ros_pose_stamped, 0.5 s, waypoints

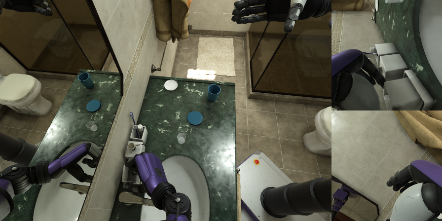R 669 -4 538, -12 99 -1, 99 12 -3, 168, tips 26 -18 216, 37 182 218, 7 183 219, -22 184 213, -49 181 180. L 608 703 97, 48 64 -60, -80 60 0, 47, tips 27 -31 218, 26 -130 219, 11 -79 110, -17 -76 98, -39 -73 89. Camera 347 611 950, 44 -23 -87, -57 -82 -7
right_pose: {position: {x: 0.6691, y: -0.0042, z: 0.5383}, orientation: {x: -0.477, y: -0.524, z: -0.459, w: 0.535}}
right_gripper: {position: 0.1680}
right_thumb: {thumb_x: 0.0262, thumb_y: -0.0185, thumb_z: 0.2162}
right_index: {index_x: 0.0369, index_y: 0.1823, index_z: 0.2183}
right_middle: {middle_x: 0.0070, middle_y: 0.1831, middle_z: 0.2193}
right_ring: {ring_x: -0.0219, ring_y: 0.1838, ring_z: 0.2128}
right_little: {little_x: -0.0491, little_y: 0.1807, little_z: 0.1800}
left_pose: {position: {x: 0.6076, y: 0.7026, z: 0.0974}, orientation: {x: -0.401, y: 0.800, z: 0.199, w: 0.399}}
left_gripper: {position: 0.0475}
left_thumb: {thumb_x: 0.0268, thumb_y: -0.0306, thumb_z: 0.2179}
left_index: {index_x: 0.0263, index_y: -0.1297, index_z: 0.2194}
left_middle: {middle_x: 0.0114, middle_y: -0.0788, middle_z: 0.1096}
left_ring: {ring_x: -0.0174, ring_y: -0.0755, ring_z: 0.0976}
left_little: {little_x: -0.0387, little_y: -0.0731, little_z: 0.0890}

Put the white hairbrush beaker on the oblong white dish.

right_pose: {position: {x: 0.6686, y: -0.0044, z: 0.5386}, orientation: {x: -0.477, y: -0.524, z: -0.459, w: 0.536}}
right_thumb: {thumb_x: 0.0261, thumb_y: -0.0185, thumb_z: 0.2162}
left_pose: {position: {x: 0.6075, y: 0.7027, z: 0.0954}, orientation: {x: -0.405, y: 0.799, z: 0.199, w: 0.398}}
left_gripper: {position: 0.0587}
left_thumb: {thumb_x: 0.0265, thumb_y: -0.0229, thumb_z: 0.2179}
left_index: {index_x: 0.0261, index_y: -0.1385, index_z: 0.2194}
left_middle: {middle_x: 0.0114, middle_y: -0.0773, middle_z: 0.1191}
left_ring: {ring_x: -0.0174, ring_y: -0.0732, ring_z: 0.1040}
left_little: {little_x: -0.0381, little_y: -0.0711, little_z: 0.0953}
